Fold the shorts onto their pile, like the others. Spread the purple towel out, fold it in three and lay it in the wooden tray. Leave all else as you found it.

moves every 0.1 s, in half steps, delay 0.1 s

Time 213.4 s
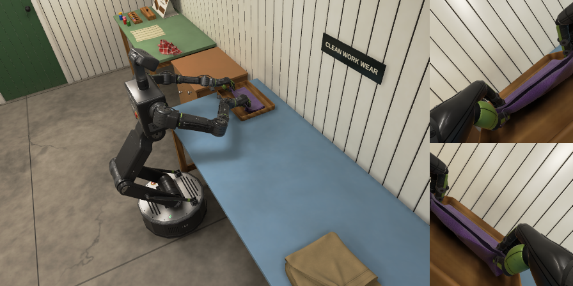C542 R525837718541585534570447548002t517532624i522550626m502549626r487547621l472548609e479797615 L503837767552585509418553478005t517466625i522446627m505447627r487453621l473451609e382805775

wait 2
L498498499
hold
R498498496499500502500
R498500496498500503500 L498500499499500504500
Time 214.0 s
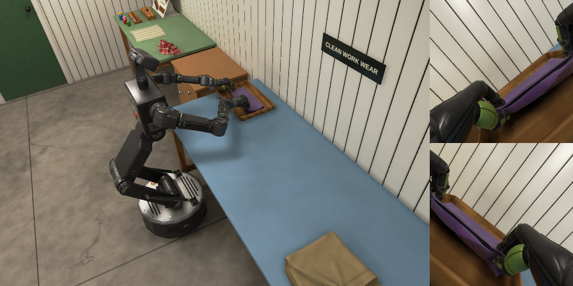C542 R524838718540586532570448549002t517532624i522550626m502549626r487547621l472548609e479797615 L502837767551585509417552478005t517466625i522446627m505447627r487453621l473451609e382805775

R496502495496500505500 L496502499500500507500
R496504495495500506500 L494504498498500509500
R494506495494500508500 L492506497497500510500
R494506495493500510500 L492506497497500510500e511480506
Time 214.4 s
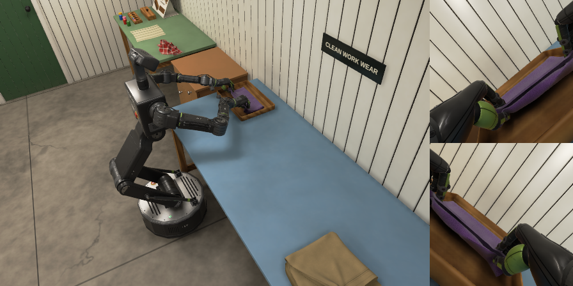C542 R523839717537588530573453550002t517532624i522550626m502548626r487547621l472548609e480795615 L501839766546588508415547477005t517467625i522446627m505447627r487453621l473451609e383803776

R495506494493500510500 L492506497499500512500
R495506494493498510500 L494504498498500513500
R495508494493500510500e505484506 L494506498498500513500
R495506494494500508500 L494506498497500510500
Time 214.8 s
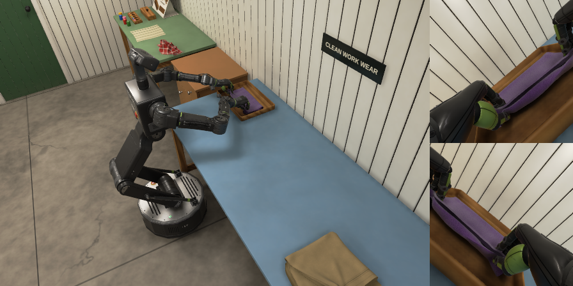C542 R522841717530592526575461553002t517531624i522550625m502548626r487547621l472548609e481793616 L500841765539592506411539477005t517467625i521447627m505447627r487453621l473451609e385799777

R496504495495500506500 L493504500498500509500
R498502496496500505500
hold
hold
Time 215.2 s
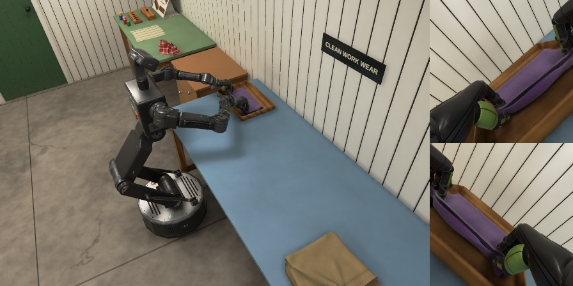C542 R521842716526594523577466554002t517531624i522549625m502548626r487547621l472548609e481792617 L499842765534594505409534477005t517467625i521447626m505447627r487453621l473451609e385798777

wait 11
Lt502464484
R501498496499500502500t500524491i497489495m502496497r500506501l498506501 L499498502500498503500t501473489i498514494m499505496r499494501l498495501
R501498496498500503500t499504498i499509500m501514500r498520502l497517502 L500498500499500504500t499495497i500492501m499490499r499480502l497482502
R502496497496500505500t498485500i500525500m500529501r499527501l499528501 L500496500499500504500t498515499i500479500m499478500r500472501l499474501
Rt498479501i501528500m501528501r500525499l502525499 L500496503499500504500t498522500i500478499m500476500r501476499l501476499
